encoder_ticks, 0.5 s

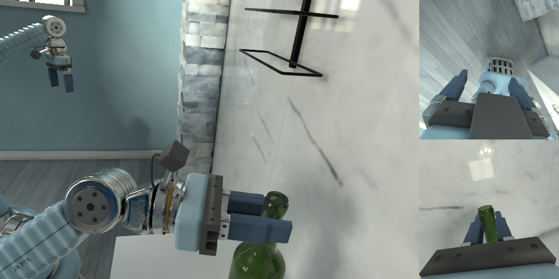R joints -35 -52 -35 78 -96 42 -157, 135 -813 288, 50 -86 0, -86 -50 -3, 29. L joints -33 13 -12 58 -18 115 15, 425 202 183, 0 0 -100, 0 -100 0, 94. Torso joints 236. Camera -146 -876 519, 77 48 -43, 57 -82 9
1650,1456,1652,2932,957,2525,267,29,1668,2198,1909,2713,1848,3359,2216,94,236

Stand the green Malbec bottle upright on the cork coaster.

1660,1443,1648,2956,946,2514,281,0,1668,2197,1909,2713,1848,3358,2216,94,236
